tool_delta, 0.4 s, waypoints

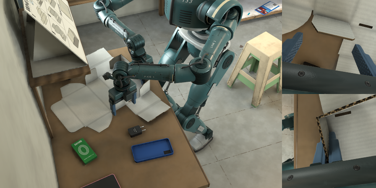R -16 1162 1139, 15 97 -20, -78 0 -62, 3. L -103 1139 973, -1 100 -1, 78 1 62, 94. Base. Camera 1184, -2 74 68, 100 3 0

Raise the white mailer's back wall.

R496500517501499500498 L528500503499500501494 B500500500
